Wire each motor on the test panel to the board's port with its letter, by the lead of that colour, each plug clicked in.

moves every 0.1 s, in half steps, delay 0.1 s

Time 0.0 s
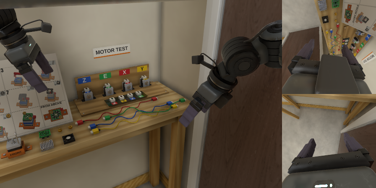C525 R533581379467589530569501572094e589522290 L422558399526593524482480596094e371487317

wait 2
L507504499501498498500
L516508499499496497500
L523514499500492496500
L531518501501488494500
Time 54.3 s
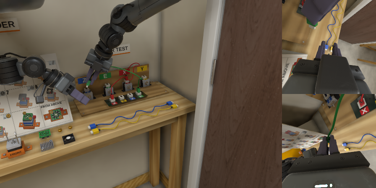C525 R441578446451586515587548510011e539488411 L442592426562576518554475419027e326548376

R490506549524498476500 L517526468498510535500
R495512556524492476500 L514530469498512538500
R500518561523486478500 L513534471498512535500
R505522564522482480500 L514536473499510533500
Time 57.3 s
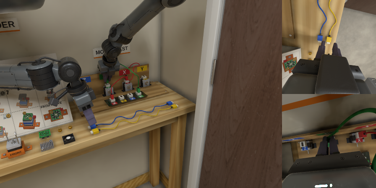C525 R450597497475585547588500548011e522495432 L448605412518598510547500412027e349552400

R502504492
R506504497
R504502505
R501504507
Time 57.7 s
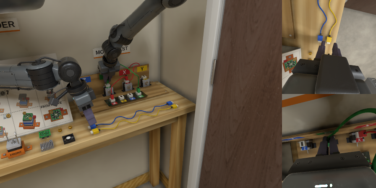C525 R450598496475584547588500548011e522495431 L448605413518598510547500412027e349552400

R495504506
R493502501
R496502498
R500506496
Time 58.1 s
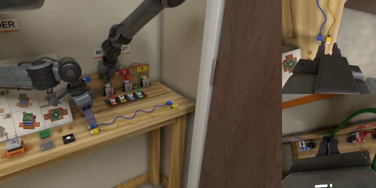C525 R450598496476585547588499547011e521495432 L448606412518598510547500412027e349552400

R502516492
R501526489
R501526489
hold
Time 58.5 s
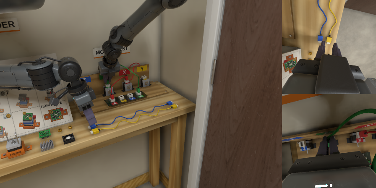C525 R450598496475584548588499548011e522496431 L448605413518598510547500412027e349552400

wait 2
R501518489
R501520489
hold
R500514491
R504506497
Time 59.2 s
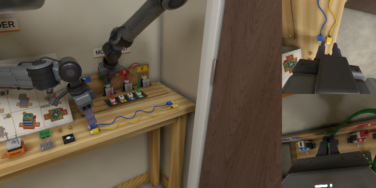C525 R450599496475584548588499547011e522496431 L448605413518598510547500412027e349552400

R505500503
R505498503
hold
hold
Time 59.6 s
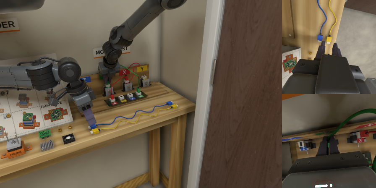C525 R450599496475585547588500548011e522496432 L448606412518598510547500412027e349552400

R502500501
R500502500500500500516
hold
hold
hold
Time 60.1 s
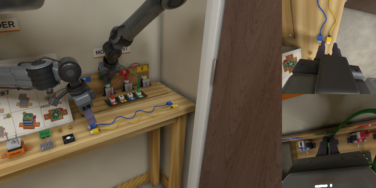C525 R450599496474585546588500548011e521496432 L448605412518598510547500412027e349552400

hold
hold
R499498497
R505478487
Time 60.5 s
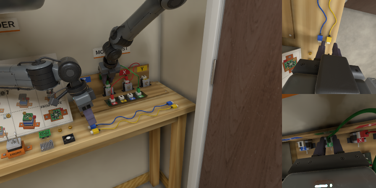C525 R450600496474585546588500548027e521496432 L448605412518598510547500412027e349552400

R515454476
R523432465
R526418455e549448462
R528414451500502500500e550444456
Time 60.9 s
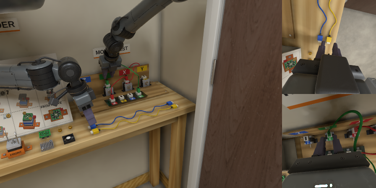C525 R454588490474585547588500548027e528490427 L448605412518598510547500412027e349552400

R532416447498504499500
R548432439496514500500
R564450434496526500500
R576466432496532500500
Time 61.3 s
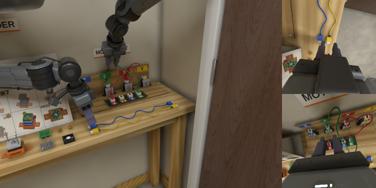C525 R463571477478585547591501541027e539480415 L448605413518598509547500412027e349551400

R583478435496536498500
R588486440497538496500
R590494443499536497500
R590502448500536496500
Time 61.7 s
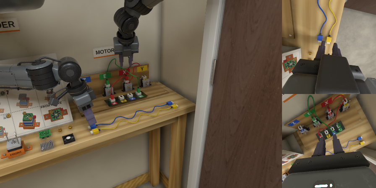C525 R481566463493587550599500514027e547476395 L448605412518598509547500412027e349551400

R589510451501538494500
R584516460503538495500
R584524465503536495500
R578528471504536493500
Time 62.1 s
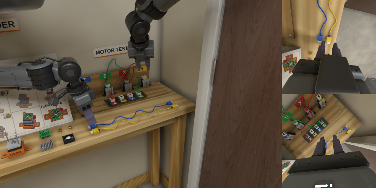C525 R501569453510586550599496486027e549474376 L448605412518598509547500412027e349551400

R571532476505536494500
R563538483507536495500
R559544486508536493500
R548548494508536493500
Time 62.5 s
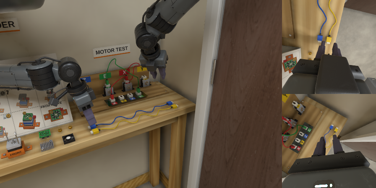C525 R516577448528583548591493459027e549474371 L448605412518598509547500412027e349551400

R541550499508534493500e496526552
R534554504510534494500e493530566
R527558509512536495500
R518562514512536495500
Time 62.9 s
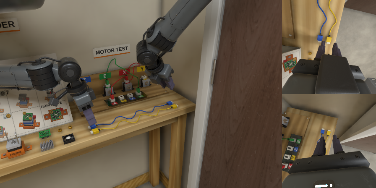C525 R525588448545578544576493435027e549479381 L448606412518598510547500412027e349551400

R510564516512534495500
R501566521512532495500
R493564521512530495500
R493552519509526496500
